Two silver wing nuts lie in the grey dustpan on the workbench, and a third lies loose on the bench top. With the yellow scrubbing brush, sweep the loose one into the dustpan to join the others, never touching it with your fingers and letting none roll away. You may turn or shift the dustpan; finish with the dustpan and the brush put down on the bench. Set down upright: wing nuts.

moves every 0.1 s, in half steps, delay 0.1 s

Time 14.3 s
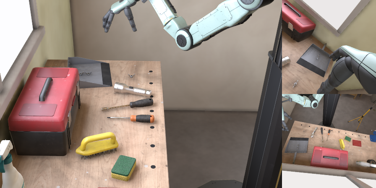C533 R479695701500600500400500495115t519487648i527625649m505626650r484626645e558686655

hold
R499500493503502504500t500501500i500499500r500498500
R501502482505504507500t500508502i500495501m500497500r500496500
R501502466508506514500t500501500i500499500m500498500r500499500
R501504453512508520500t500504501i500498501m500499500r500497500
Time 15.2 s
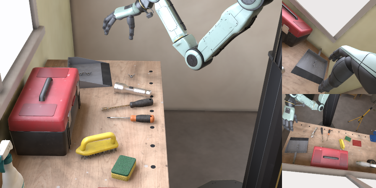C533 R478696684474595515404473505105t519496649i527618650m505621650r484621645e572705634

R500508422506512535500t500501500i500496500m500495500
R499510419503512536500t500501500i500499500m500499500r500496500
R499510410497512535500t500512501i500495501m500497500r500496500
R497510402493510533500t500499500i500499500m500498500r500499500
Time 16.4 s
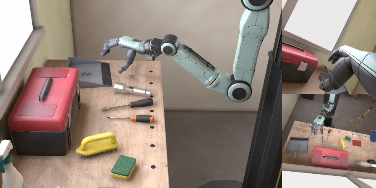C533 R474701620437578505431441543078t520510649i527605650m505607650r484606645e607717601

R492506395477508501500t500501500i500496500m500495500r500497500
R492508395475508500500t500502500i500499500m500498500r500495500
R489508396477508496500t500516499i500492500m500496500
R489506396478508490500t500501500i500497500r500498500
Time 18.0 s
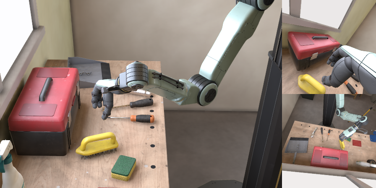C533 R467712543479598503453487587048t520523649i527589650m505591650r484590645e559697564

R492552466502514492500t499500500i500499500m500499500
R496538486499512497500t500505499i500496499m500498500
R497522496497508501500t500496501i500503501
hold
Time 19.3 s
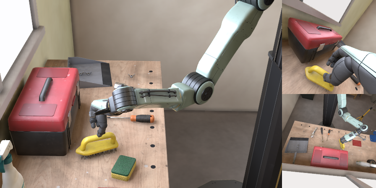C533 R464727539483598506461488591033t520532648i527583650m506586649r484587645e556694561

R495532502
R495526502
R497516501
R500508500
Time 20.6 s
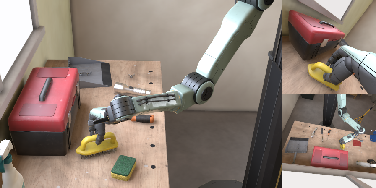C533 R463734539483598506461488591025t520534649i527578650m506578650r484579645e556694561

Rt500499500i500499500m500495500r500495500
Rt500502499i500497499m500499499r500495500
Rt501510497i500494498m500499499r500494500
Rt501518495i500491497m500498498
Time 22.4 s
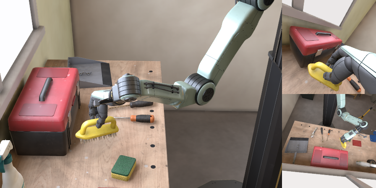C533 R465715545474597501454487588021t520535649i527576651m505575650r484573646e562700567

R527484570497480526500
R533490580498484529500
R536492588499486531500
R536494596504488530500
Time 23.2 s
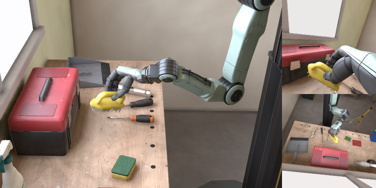C533 R478710582442581493443465575021t520535649i527576651m505575650r484572646e603717599

R534506599515494506500
R534506599515494502500
R535508597516496500500
R534508595516496500500
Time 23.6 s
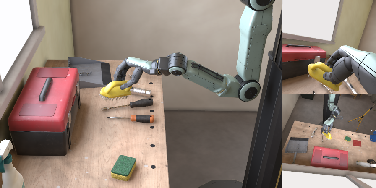C533 R484711602439579498441457568021t520535649i527576651m505574650r483572645e616717603

R533508594515496497500
R531508593513498493500
R530508590512498491500
R528510589510496485500
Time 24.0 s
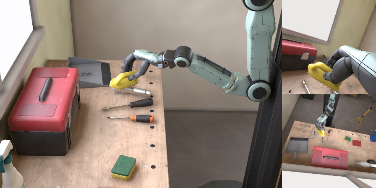C533 R492713623441581504437452561021t520535649i527576651m505574650r483572645e626716599

R528510586508496482500t499519495i499488496r501497499
R525508587504498480500
R526508590502496476500
R526510592498494471500
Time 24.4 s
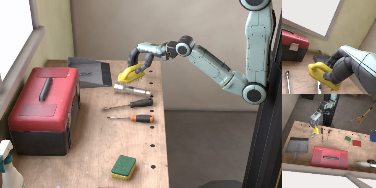C533 R499716645454589506428459556021t520535649i527575650m505574650r484572645e618717596

R526512597492494468500
R526512594491494467500
R522508581490494472500
R518504563491496479500
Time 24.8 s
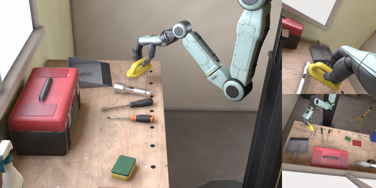C533 R506719665475597499418479553021t520535649i527575650m505574650r484572645e600717608

R515500543495498488500
R510500524498498495500
R506500510
hold
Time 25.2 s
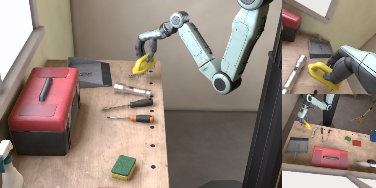C533 R509720673483598494415488552021t519535649i527575650m505574650r484572645e596716614

hold
hold
R499510511
R497524521
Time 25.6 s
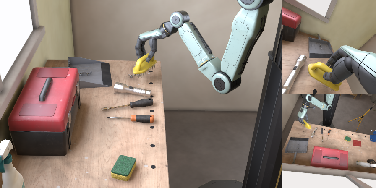C533 R509720674483598495415488552021t520535649i527575650m505574650r484572645e596716614

R499538531
R498544536498500499500
R498546524
R495540513
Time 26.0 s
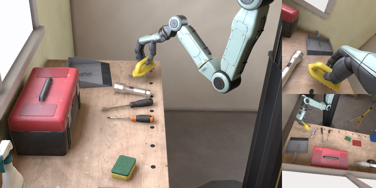C533 R508730681483598493415489552021t519535649i527575650m505574650r484572645e596716615

R488526509
R481508514
R476500519
R476500519
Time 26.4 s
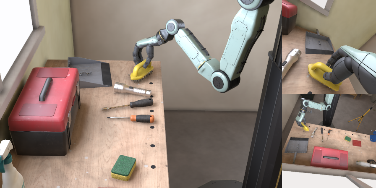C533 R504733684483598494415489552021t519535649i527575650m505574650r484572645e594715617

R475498516
R475498516
R473496519
R470498522
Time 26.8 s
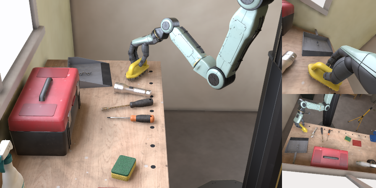C533 R499733688483598494415489552021t519535649i527575650m505574650r484572645e590714621

R463500525
R458500530
R457498531
R457498531
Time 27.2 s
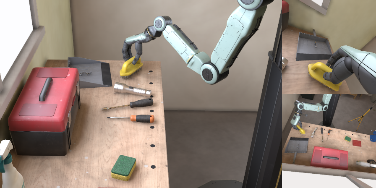C533 R490734694484598493415489552021t519535649i527575650m505574650r484572645e583710628

R457498531
R457496531
R458496530
R462496527
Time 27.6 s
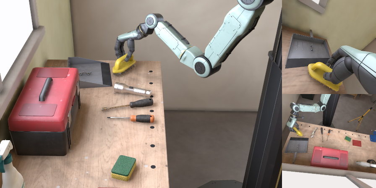C533 R480733701484598493415489552021t519535649i527575650m505574650r484572645e575706634

R470496520
R481494514
R498488503
R514478492502498501500
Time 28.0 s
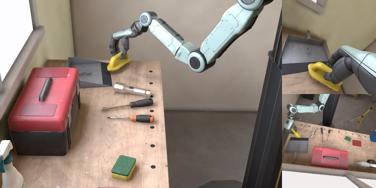C533 R475733704484598494415489552021t519535649i527575650m505574650r484572645e572703637

R518472487503492504500
R517472491503486504500
R513480493503476506500
R511490497504468509500
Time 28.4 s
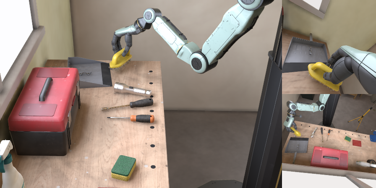C533 R479727702482598494412486545021t519535649i527575650m505574650r484572645e574704637

R512494500504464509500
R510494499503464511500
R511494497502464513500
R514496496503464511500
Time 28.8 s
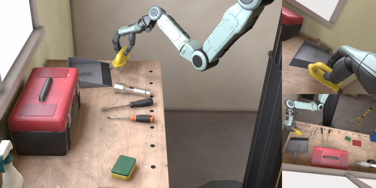C533 R481726701475596491404476515021t519535649i527575650m505574650r484572645e576703642

R513496498501464510500
R512496500500466512500
R510496499499470511500
R508498498498474508500
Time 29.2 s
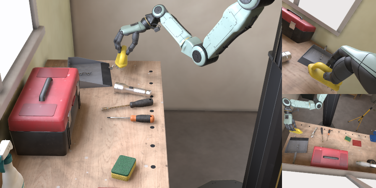C533 R483725701470594486405469493021t519535649i527575650m505574650r484572645e576701646

R507496499499480506500
R505496498500486504500
R503496499499492502500
hold
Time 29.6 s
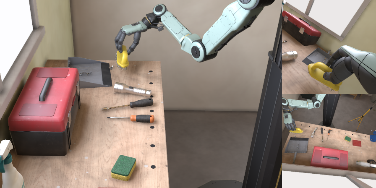C533 R484724700468593481409465480021t519535649i527575650m505574650r484572645e575698652

hold
R495504497500500504500
R490510497498500512500
R484514496497500519500
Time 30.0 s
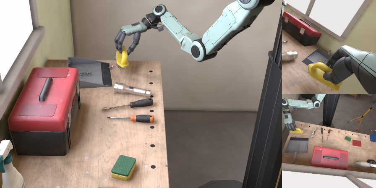C533 R483725700465591480410461480021t519535649i527575650m505574650r484572645e576698651

R481516497497502521500
R485516498498502520500
R489514499499500513500
R489516499
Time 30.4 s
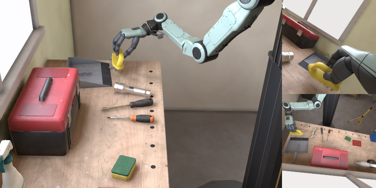C533 R479729699453586479416449481021t519535649i527575650m505574650r484572645e577699650

R490518497
R489514499
R489508499
R498494499
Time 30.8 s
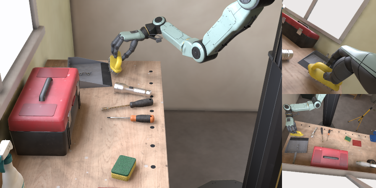C533 R477732699452585479416449481021t519535649i527575650m505574650r484572645e575698650

R510484499500500496500
R517484503502500488500
R519490503504500480500
R515496502503500474500
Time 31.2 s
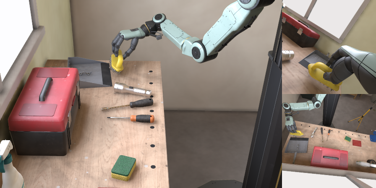C533 R480730700460590480412456480021t519535649i527575650m505574650r484572645e576698650

R509500500503500474500
R502504501502500476500
R498508499503500479500
R494508499503500479500
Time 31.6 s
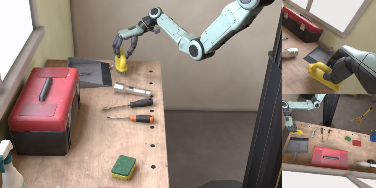C533 R482731700477596482406474480021t519535649i527575650m505574650r484572645e572696652

R490510497503500479500
R485508498503500481500
R481508497503500486500
R474504497502500492500
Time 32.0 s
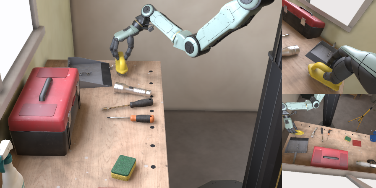C533 R479734699491598484403488480021t519535649i527575650m505574650r484572645e566692653

R468500496t499520494i500489497m500498499
R469498494
R475498495500500500500
R486498497
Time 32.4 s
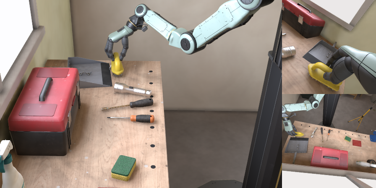C533 R473734699492598484403489479021t519535649i527575650m505575649r484573645e562689654

hold
hold
hold
R494498499
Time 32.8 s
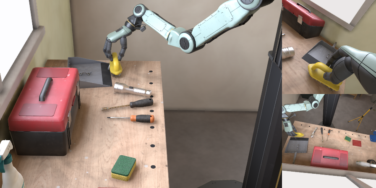C533 R472734698492598484403489479021t519535649i527575650m505575649r484573645e561689654

R482498499
R448492494
R419486489
R415488487
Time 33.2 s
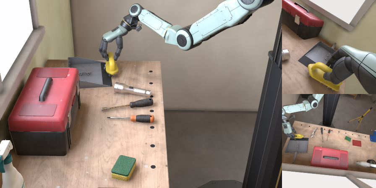C533 R462732697492598483403489479021t519535649i527575650m505575649r484573645e554682656

R434494491
R477494496
R515490502
R541486504
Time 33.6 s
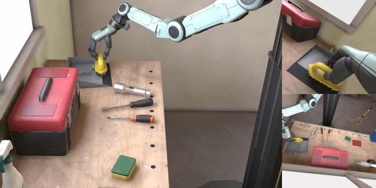C533 R454731696493598484403490479021t519535649i527575650m505575649r484573645e549676657

R549478507
R560484508
R570492509
R569500508
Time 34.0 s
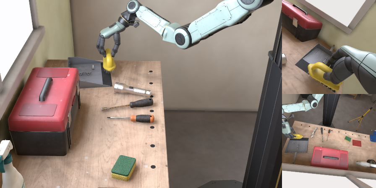C533 R468728698492598484403489480021t519535649i527575650m505575649r484573645e559686655

R560506508
R538514505
R517518503
R504512500
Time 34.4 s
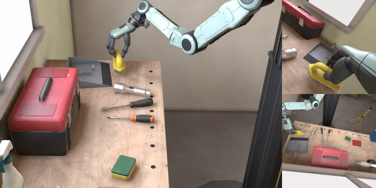C533 R477730699492598484403489479021t519535649i527575650m505575649r484573645e564690654

hold
hold
hold
hold
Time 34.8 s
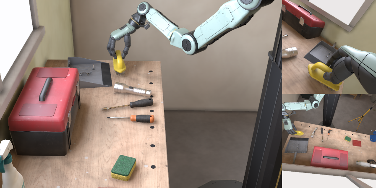C533 R477731699492598484403489479021t519535649i527575650m505575649r484573645e564690654

R500508500t501520494m500498500
R500516500
R500516500
R500510500
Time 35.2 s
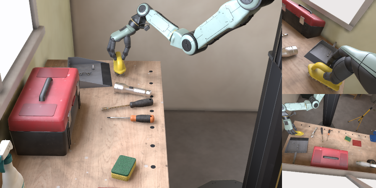C533 R477734699492598484403489479021t519535649i527575650m505575650r484573645e564691654

R500506500
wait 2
Rt500514496i500491497m500498499r500497499
Rt500505499i500497499m500499500r500499500
Rt500499500i500501500m500501500r500501500
hold
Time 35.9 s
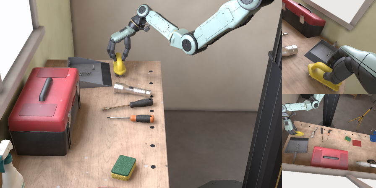C533 R477734699492598484403489479024t520534649i527577651m505576650r484574646e564691654

Rt500499500i500501500m500501500r500501500
Ri500501500m500502500r500501500
Rt500497500i500503500m500503500r500503500
Rt500494500i500507500m500507500r500509500
Rt500493500i500507500m500508500r500510500
Rt500496500m500506500r500508500
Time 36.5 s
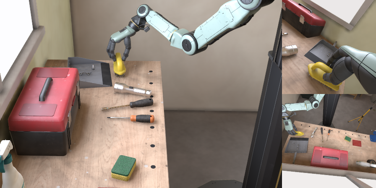C533 R477734699492598484403489479033t520529649i527582651m505581650r484580646e564691654

hold
hold
Rt500501500
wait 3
R502486501t500498500i500502500m500502500r500502500
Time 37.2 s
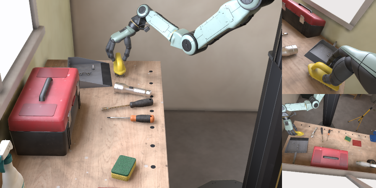C533 R477734699492598484403489479039t520528649i527585651m505585650r484585646e564691654

R503472504t500494500i500505500m500505500r500506500
R504462505503500504500t500492500i500507500m500507500r500508500
R504456505505500507500
R505452503511500513500
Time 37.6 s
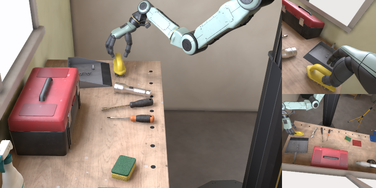C533 R478727700489598486403487479052t519521649i527592651m505592650r484593646e565691654

R506448501516500520500
R508446498517500523500
R505444498517500523500
R504452500515500522500
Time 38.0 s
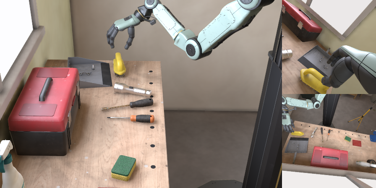C533 R478714701473596499406474477054t519520649i527593651m505592650r484594646e570696650

R504462500513500518500
R503472502509500512500
R503482499505498507500
R501490498503498504500
